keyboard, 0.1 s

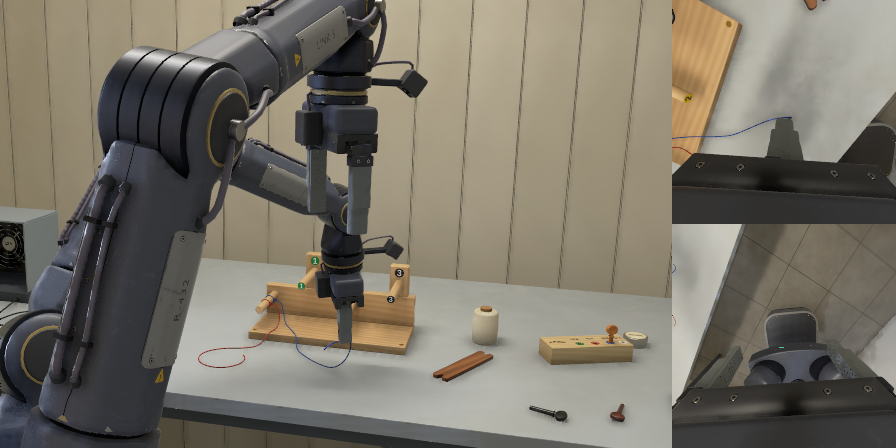R 4 182 873, 0 100 0, 38 0 -93, 110. L 27 472 1256, 5 99 11, 16 10 -98, 0. Camera 1347, 1 22 98, 100 -2 0

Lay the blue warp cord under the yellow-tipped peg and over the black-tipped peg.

L> d8 r5 w1 i1 q4 l1
